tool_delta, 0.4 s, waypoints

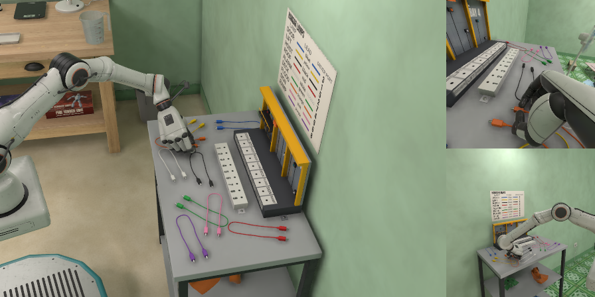R -64 1235 1433, 48 88 6, 13 0 -99, 0, tips 24 51 154, 26 79 157, 9 62 97, -14 57 86, -30 57 78. Base. Camera 2033, 3 65 76, 100 -4 0

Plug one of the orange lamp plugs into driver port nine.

R521489443500500500500t501507497i502492496m500500493r499502493l499502495
